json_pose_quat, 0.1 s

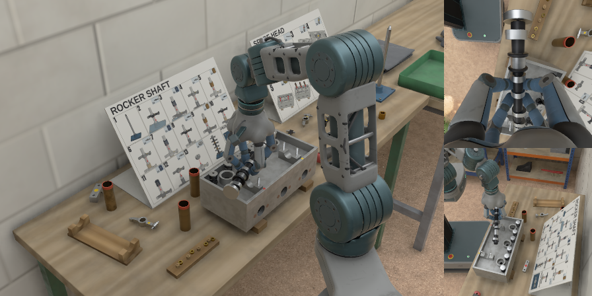R 430 -317 185, 0 -2 -100, 74 -67 1, 24, tips 0 -21 156, 21 0 156, 0 22 157, -21 0 157. Base. Camera 38 570 908, 38 -73 -57, -89 -46 -1
{"arm": {"position": [0.430, -0.317, 0.185], "rotation": [0.007, 0.913, 0.408, -0.003], "gripper": 0.024, "thumb": [0.000, -0.021, 0.156], "index": [0.021, 0.000, 0.156], "middle": [0.000, 0.022, 0.157], "ring": [-0.021, 0.000, 0.157]}, "base": [0.000, 0.000, 0.000]}

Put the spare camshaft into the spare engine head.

{"arm": {"position": [0.421, -0.365, 0.188], "rotation": [0.015, 0.946, 0.325, -0.006], "gripper": 0.009, "thumb": [0.000, -0.002, 0.145], "index": [-0.010, 0.000, 0.136], "middle": [0.000, -0.010, 0.137], "ring": [0.010, 0.000, 0.137]}}
